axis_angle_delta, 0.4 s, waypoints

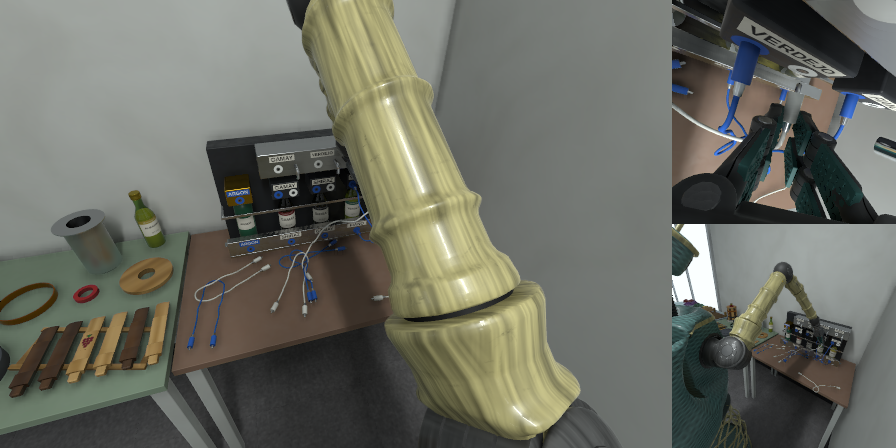R 687 -738 243, 3 -49 -87, -38 -81 44, 13. Base. Head -42 37. Camera 115 -59 763, 59 -53 -60, -67 -74 0

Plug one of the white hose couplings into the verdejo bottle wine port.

position: 1.4 -0.4 0.2; rotation: 0.30 0.84 -0.46 4.6; gripper: 0.4
base: 0.0 0.0 0.0
head: 0.2 0.0
